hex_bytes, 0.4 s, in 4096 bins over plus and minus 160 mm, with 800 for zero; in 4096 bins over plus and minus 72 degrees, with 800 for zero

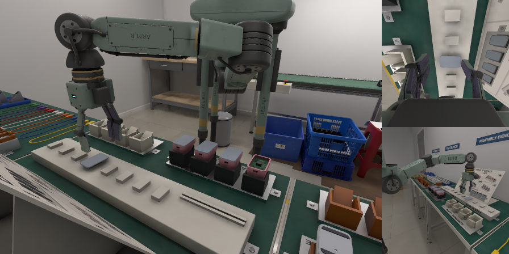R -225 237 472, 1 100 1, -55 1 -83, 72. Base. Camera 309, 0 39 92, 100 -1 0

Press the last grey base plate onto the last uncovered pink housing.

71588B8C6801800805659800800800
